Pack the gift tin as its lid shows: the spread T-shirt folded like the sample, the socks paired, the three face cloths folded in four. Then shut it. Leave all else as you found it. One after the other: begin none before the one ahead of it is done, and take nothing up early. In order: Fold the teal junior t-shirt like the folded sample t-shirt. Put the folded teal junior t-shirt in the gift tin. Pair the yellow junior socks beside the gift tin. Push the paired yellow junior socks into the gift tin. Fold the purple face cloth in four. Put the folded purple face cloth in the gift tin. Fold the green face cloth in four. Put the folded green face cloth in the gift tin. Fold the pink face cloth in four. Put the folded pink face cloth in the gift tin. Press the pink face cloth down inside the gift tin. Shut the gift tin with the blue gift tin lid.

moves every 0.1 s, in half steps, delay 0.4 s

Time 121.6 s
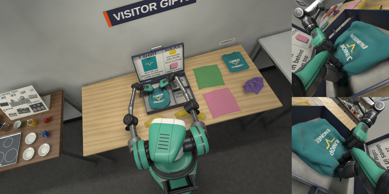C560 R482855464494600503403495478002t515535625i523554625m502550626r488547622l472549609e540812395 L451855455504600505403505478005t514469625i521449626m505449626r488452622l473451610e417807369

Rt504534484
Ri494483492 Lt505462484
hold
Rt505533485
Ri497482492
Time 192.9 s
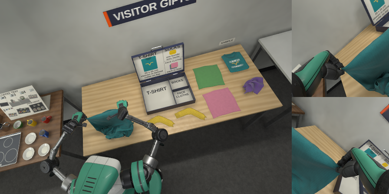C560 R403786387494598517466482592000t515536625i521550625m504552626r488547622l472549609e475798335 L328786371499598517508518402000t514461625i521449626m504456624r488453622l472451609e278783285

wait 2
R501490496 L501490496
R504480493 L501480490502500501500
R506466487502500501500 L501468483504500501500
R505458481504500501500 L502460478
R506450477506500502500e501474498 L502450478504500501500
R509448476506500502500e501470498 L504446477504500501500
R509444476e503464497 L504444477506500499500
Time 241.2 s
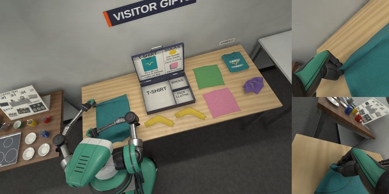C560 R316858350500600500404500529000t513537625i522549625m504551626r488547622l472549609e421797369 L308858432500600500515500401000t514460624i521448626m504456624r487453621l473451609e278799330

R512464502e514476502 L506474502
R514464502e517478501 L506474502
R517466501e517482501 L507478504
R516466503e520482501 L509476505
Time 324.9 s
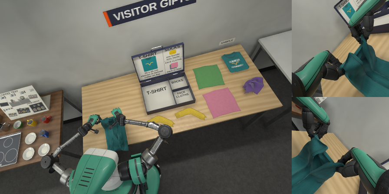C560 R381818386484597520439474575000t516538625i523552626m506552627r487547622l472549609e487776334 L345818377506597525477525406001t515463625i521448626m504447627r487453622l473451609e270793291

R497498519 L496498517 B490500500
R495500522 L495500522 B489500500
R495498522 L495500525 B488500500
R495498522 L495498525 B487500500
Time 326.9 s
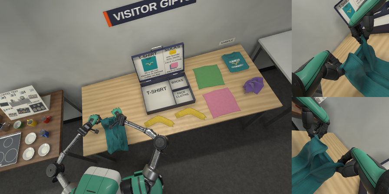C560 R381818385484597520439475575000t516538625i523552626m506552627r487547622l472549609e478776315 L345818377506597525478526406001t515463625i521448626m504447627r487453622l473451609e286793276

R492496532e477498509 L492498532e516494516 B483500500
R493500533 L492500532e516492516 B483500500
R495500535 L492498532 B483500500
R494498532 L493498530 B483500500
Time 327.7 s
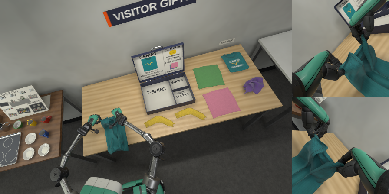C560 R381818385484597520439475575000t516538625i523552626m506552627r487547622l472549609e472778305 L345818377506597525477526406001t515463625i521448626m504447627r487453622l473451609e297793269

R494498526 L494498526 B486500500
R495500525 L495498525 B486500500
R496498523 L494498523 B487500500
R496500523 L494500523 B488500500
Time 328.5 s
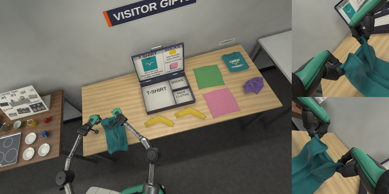C560 R381818385484597520440474575000t516538625i523552626m506552627r487547622l472549609e463782296 L345818377506597525477526406001t515463625i521448626m504447627r487453622l473451609e309793264

R498500514 L496500515 B492500500
R497498513 L497498513 B493500500
R497502513 L497500510 B494500500
R498498509 L498498509 B495500500
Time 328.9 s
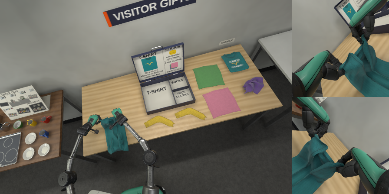C560 R381818385484597520440475575000t516538625i523552626m506552627r487547622l472549609e459783293 L345818377506597525477526406001t515463625i521448626m504447627r487453622l473451609e314792262

R499498507 L496498507 B496500500
L498500506 B497500500
R499500502
R500500503 L502500501 B499500500
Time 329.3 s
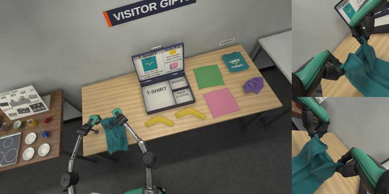C560 R381818385484597520439474575000t516538625i523552626m506552627r487547622l472549609e456784291 L345818377506597525477526406001t515463625i521448626m504447627r487453622l473451609e318792261

hold
L500498500
hold
hold
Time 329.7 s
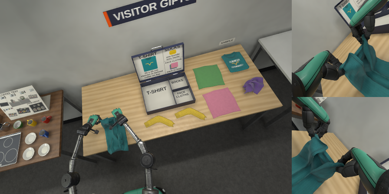C560 R381818385484597520440474575000t516538625i523552626m506552627r487547622l472549609e455785290 L345819377506597525478526406001t515463625i521448626m504447627r487453622l473451609e319792261

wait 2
R502496491502500501500 L502496491503500500500
R504494483505502504500 L504494483506498499500
R507492472506502505500 L505494473507498498500
R508492465508502506500 L507494464510498498500
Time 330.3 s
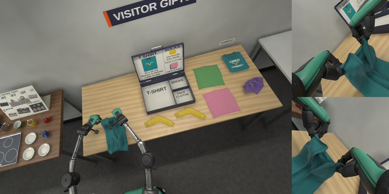C560 R381818385484597520440474575000t516538625i523552626m506552627r487547622l472549609e455785290 L345819377506597525478526406001t515463625i521448626m504447627r487453622l473451609e319792261

R511494459509502508500 L507496457513498497500
R512496455512504507500 L510498454514498496500
R512498455511504509500 L510498454514498496500
R510498456511502509500e553492484 L509498455513496497500
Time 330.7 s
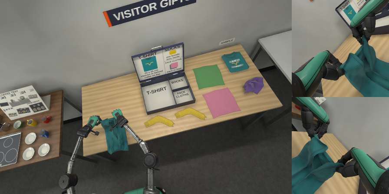C560 R382817381482595524441470575000t516538625i523552626m506552627r487547622l472549609e465783289 L346817373506595529479530407001t515463625i521448626m504447627r487453622l473451609e310794256

R512500458511502509500e547494484 L507500457513496497500
R512502458511504509500 L509500458514498496500e466510466
R509504458511504509500 L509502458514498496500
R508504460512502507500 L509504458514498496500i498522490
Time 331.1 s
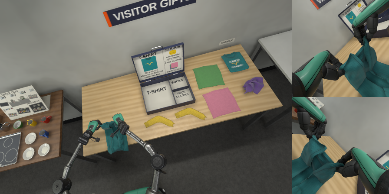C560 R384817372477592532445460574000t516538625i523552626m506552627r487547622l472549609e478780286 L348817364507592539481540410001t515463625i521448626m504447627r487453622l473451609e299797248

R509508461514502509500 L508510460515498497500
R511512462514504509500 L508512462515498497500
R511516462514504509500 L508516462515498497500
R509516464514502509500 L508516462515496497500
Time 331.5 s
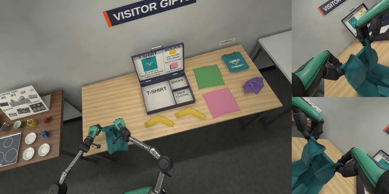C560 R386817364472587541450451571000t516538625i523552626m506552627r487547622l472549609e487783283 L349817355508587549485550415001t514463625i521448626m504447627r487453622l473451609e293800241

R509520464514502509500 L508518462515496497500
R510520466514504509500 L508520462515498497500
R508522465514504509500 L507522464517498498500e489530470
R507522467514502509500 L507522467517498498500e492528472
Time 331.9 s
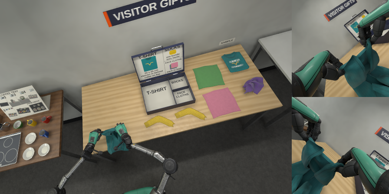C560 R388819356467580550455440566000t516538625i523552626m506552627r487547622l472549609e494791280 L351819348509580559487560421001t515463625i522448626m504446627r487453622l473451609e289807235

R508524468514502509500 L507524467515496497500
R508528468515504507500 L506526468515496497500
R507530470513504506500 L506530468515496497500
R507532470512504507500 L507530470515496497500
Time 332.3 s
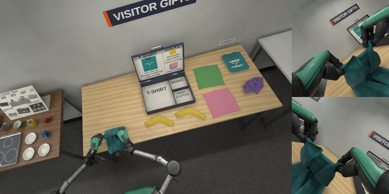C560 R389823348463573558461431561000t516538625i523552626m506552627r487547622l472549609e499800277 L353823340509572568490569428001t515463625i522448626m504446627r487453622l473451609e286814228

R507534470512504507500 L506534471514496499500
R506536471514502509500e503528490 L506536471514496499500
R505534475513502506500 L505532475514498499500
R504530480509502505500 L505528481511498499500
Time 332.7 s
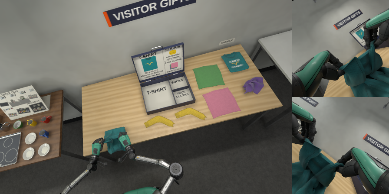C560 R391829342460564566466423555000t516538625i523552626m506552627r487547622l472549609e501807274 L354829334508564576493577436000t514463625i522448626m504446627r487453622l473451609e286822222

R503522484507502504500 L504522485508498499500
R503516490 L503516490506498499500
L502508494
R501502498502500501500 L500502497e497496500
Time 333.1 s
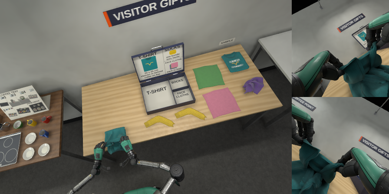C560 R392836336459556572472417548000t516538625i523552626m506552627r487547622l472549609e502813272 L355836328507556583495583444000t514462625i522448626m504446627r487453622l473451609e287828217

Le496494502
R500500500
hold
hold
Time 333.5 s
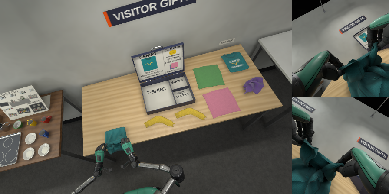C560 R392838335458553573473415546000t516539625i523552626m506552627r487547622l472549609e502814271 L356838327507553584496585447000t514462625i522448626m504446627r487453622l473451609e288830216

hold
hold
hold
R500504497 L500504497503500500500
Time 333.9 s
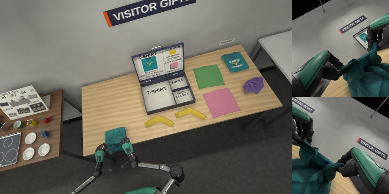C560 R392838335458553574474415546000t516539625i523552626m506552627r487547622l472549609e502815271 L356838326507553584496585447000t514462625i522448626m504446627r487453622l473451609e288830216

R501510493502502501500 L499508494506500499500
R502516491506502502500 L502514491506500499500
R502518488507500504500 L502518488507498501500
R503522487509500505500 L500522487508498499500
R504522485509502505500 L502522486511498499500
R502522486509502505500 L503522487511498499500
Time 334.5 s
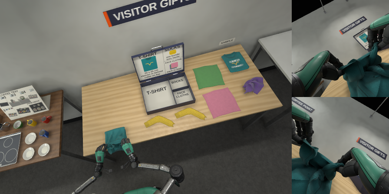C560 R392840334458551575475414544000t516539625i523552626m506552627r487547622l472549609e501816271 L356840326507551586496586449000t514462625i522448626m504446627r487453622l473451609e288831215

R503522487509502505500 L503522487511498499500
R503522487509500505500 L500522487511498499500
R503522487509500505500 L502522488511500499500
R503520490510502506500e489512501 L503520490510500501500
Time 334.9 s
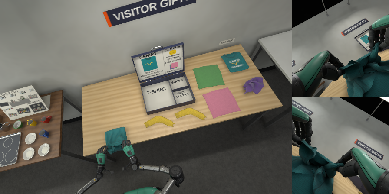C560 R393844331457545578478411539000t516539625i523552626m506552627r487547622l472549609e501820270 L357844323506545589497590456000t514462625i522448626m504446627r487453622l473451609e290835213

R503520490512502505500 L502520488510498501500
R501518490510502503500 L502518488511498499500
R501518490507502504500 L502518491510498498500
R504514493507500504500 L502514491508498499500
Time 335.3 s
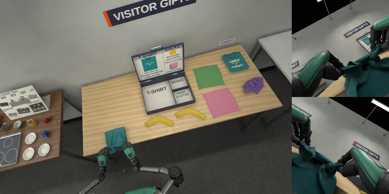C560 R394849329456538581482407533000t516539625i523553626m506552627r487547622l472549609e499824269 L357849321506537593497593463000t514462625i522448626m504446628r487453622l473451609e292838211

R501512493507500504500 L501512493507498501500
R501508496 L501508496506500499500
R501506496503500503500 L500506497504500498500
hold
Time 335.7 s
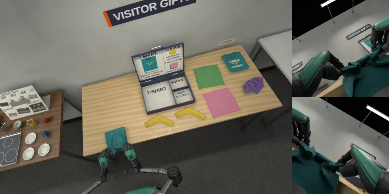C560 R394852327456531584485405527000t516539625i523553626m506552627r487547622l472549609e497827269 L357852319504531595499595469000t514462625i522448626m504446628r487453622l473451609e294841210

hold
hold
hold
R503500500 L497500497
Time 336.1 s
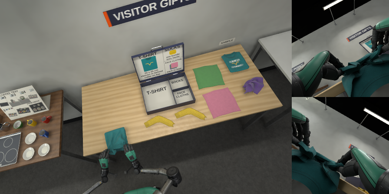C560 R394854326455528585487404524000t516539625i523553626m506552627r487547622l472549609e496828269 L358854318504528596499596472000t514461625i522448626m504446628r487453622l473451609e294842210

R508502499t502526488i497485493m499492495r500503500l500503500 L493502496500502500500t504473488i497517493m501509494r500497500l499497501
R514502499500496500500t500509496i498498498m498503498r500507500l499510501 L490502494500504500500t503491496i499502498m500498498r500490500l498489501
R518500500500492500500t499491499i499509499m499514500r499517500l499516501 L485502493502506501500t501508499i498489500m500489499r500479502l499483501
R520500501500490500500t499486500i499513499m500511499r500518500l500517500 L481500492500508500500t501513500i497484501m500489499r500485501l501483500
R520500501500490500500t499483501i499514499m500512500l501511499 L481500492499510502500t501515501i498484498m501490499r501493499l502490499
R518500500500490500500t500492501i499508500m500506500 L482500493499512502500t500508501i499491499m500496499r500496498l501495499
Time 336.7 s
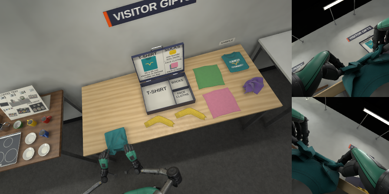C560 R395854326454528584487404524000t516540624i522554626m504553626r487550622l472553610e497827268 L357854317506528596499596472000t514461624i525449626m504444627r487450622l471447610e293841209

R518500500498490499500t500498500i500502500m500503500 L482500493500512500500t500502500i499497499m500499499r500497499
R517500501498490499500 L484500494498510499500
R517500501498490499500t500501500 L485500493497510500500t500499500i500501500
R516498500498490499500i500499500 L487500494499508502500
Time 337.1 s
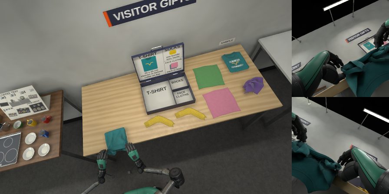C560 R399854326448528581485404523028t515525624i521568625m504567625r487567622l472569609e502824266 L353854316512528595496596472027t515475624i521432625m504432626r488435622l473431609e289836207

R513498500500492500500 L490500494500508500500
R510500501500494500500 L490500497500506500500
R506500499500496500500 L494498498500504500500
hold
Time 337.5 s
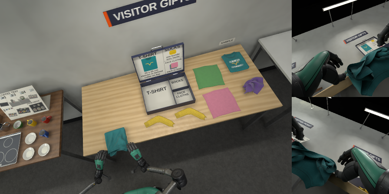C560 R403854326443529577482404523027t515526624i521568625m504567625r487568622l472570609e506821264 L350854314519529594494596472026t515474624i521433625m504432625r487433621l472430609e286832205

hold
hold
R502500501500498500500t500499500i500501500m500501500r500501500l500502500 L498500499500502500500t500501500i500499500m500499500r500498500l500499500
R503500500500496500500t500493500i500507500m500507500r500507500l500507500 L497500500500504500500t500507500i500493500m500493500r500493500l500493500
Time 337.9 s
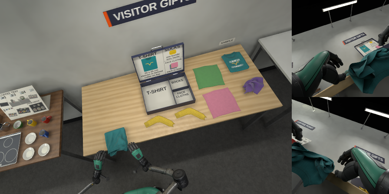C560 R404854326440529575482404523026t515526624i521567625m504567625r487568622l472570609e507820264 L349854314522529593493596472026t515474625i521433625m504432625r487433621l472430609e285831204

R504500501500494500500t500488500i500512500m500512500r500511500l501511500 L496502499500506500500t500512500i500488500m500488500r500489500l501490500
R504502501498494499500t500484500i500516500m500515500r501512500l500515500 L496502499499506502500t500516500i500484500m500485500r500484500l500484500
R504504501498492499500t500483500i500517500m500516500r501514500l501513500 L496504499499508502500t500517500i500483500m500483500r500483500l501486500
R503502500500492500500t500482500i500517500m500518500r500516500l500513498 L497504497500508500500t500518500i500483500m500483500r500484500l500487498
R503504500500490500500t500485500i500512500m500515500r500518500l500510497 L497504497498510499500t500515500i500488500m500485500r500487500l500490497
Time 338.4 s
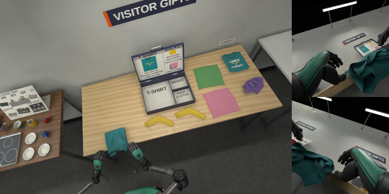C560 R404854326439529573481404522039t515520624i521574625m504574625r487574622l472576609e507819263 L348854314525529592492596472039t515480625i521426625m504426625r487426621l472424609e285830204

R503504500498490499500i500509500l499509496 L497504500497510500500i500491500r500491500l499492496
R503504503498490499500 L497504500499510502500i500496500r500495500
R502506501498492499500 L497506500500508500500
R500506500500492500500 L499506502500508500500
